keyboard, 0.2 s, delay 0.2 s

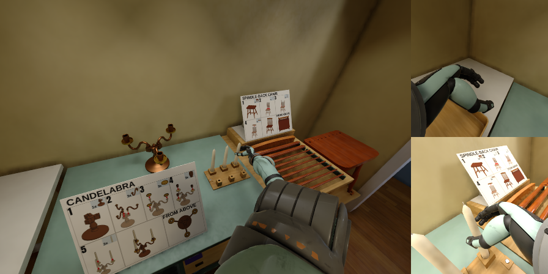R 209 581 658, -70 48 53, 61 0 79, 36, tips 13 15 104, 20 64 105, 6 64 105. L -565 364 23, 16 61 78, 98 -1 -19, 41, tips 13 -12 104, 20 -66 105, 5 -66 105. Base. Head -54 35. Camera 707, 3 60 80, 100 -4 0

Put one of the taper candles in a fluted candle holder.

R> x9 thumb 0 2 0 index 0 -2 0 middle 0 -2 0 L> x1
